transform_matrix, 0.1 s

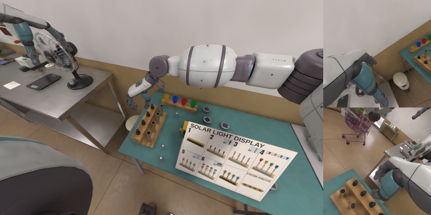R 491 277 249, 0 0 -100, -36 93 0, 35, tips 22 29 154, 34 84 155, 9 85 155. L 442 628 498, 0 0 -100, -100 -1 0, 119, tips 21 14 152, 30 -130 154, 6 -130 154. Base. Camera 159 28 691, 62 23 -75, 35 -94 0
right matrix: -0.932 -0.362 -0.002 0.491 -0.362 0.932 0.000 0.277 0.002 0.001 -1.000 0.249; gripper: 0.035; thumb: 0.022 0.029 0.154; index: 0.034 0.084 0.155; middle: 0.009 0.085 0.155
left matrix: 0.006 -1.000 0.004 0.442 -1.000 -0.006 -0.001 0.628 0.001 -0.004 -1.000 0.498; gripper: 0.119; thumb: 0.021 0.014 0.152; index: 0.030 -0.130 0.154; middle: 0.006 -0.130 0.154
base: 0.000 0.000 0.000

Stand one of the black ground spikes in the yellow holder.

right matrix: -0.930 -0.368 -0.003 0.492 -0.368 0.930 0.000 0.276 0.003 0.001 -1.000 0.197; gripper: 0.029; thumb: 0.022 0.032 0.153; index: 0.034 0.082 0.154; middle: 0.009 0.083 0.154
left matrix: 0.006 -1.000 0.003 0.442 -1.000 -0.006 -0.001 0.628 0.001 -0.003 -1.000 0.497
